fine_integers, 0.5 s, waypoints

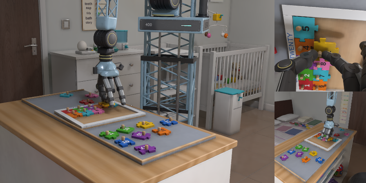R 546 -154 73, 0 0 -100, 57 82 0, 7, tips 0 -17 175, 30 99 175, 0 13 177, -30 95 176. Base. Camera 1973 451 480, -93 -29 -24, -30 95 1
54586,-15416,7345,-9383,-29972,55,674,0,-1727,17538,3034,9880,17501,0,1277,17731,-3034,9493,17599,0,0,0

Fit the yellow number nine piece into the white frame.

54513,-15600,6461,-9540,-29921,101,0,0,-1122,17310,3034,9893,17504,0,335,17332,-3034,9480,17603,8,0,-6
